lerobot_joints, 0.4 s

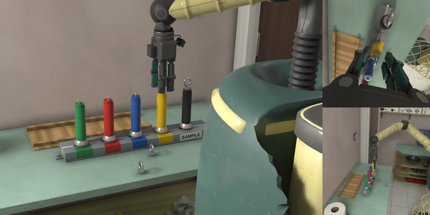R joints 124 27 57 94 120 74 144, 773 -62 200, 0 1 -100, -100 -1 0, 42. Torso joints 552. Base. Camera -543 506 709, 85 -37 -38, -39 -92 2
{"j1.pos": 123.6, "j2.pos": 26.5, "j3.pos": 57.3, "j4.pos": 94.5, "j5.pos": 120.0, "j6.pos": 73.7, "j7.pos": 144.3, "grip.pos": 38, "t1.pos": 552.0, "forward.pos": 0.0, "left.pos": 0.0, "turn_left.pos": 0.0}

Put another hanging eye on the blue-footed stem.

{"j1.pos": 125.1, "j2.pos": 26.5, "j3.pos": 58.0, "j4.pos": 93.4, "j5.pos": 121.5, "j6.pos": 75.7, "j7.pos": 143.4, "grip.pos": 37, "t1.pos": 552.1, "forward.pos": 0.0, "left.pos": 0.0, "turn_left.pos": 0.0}
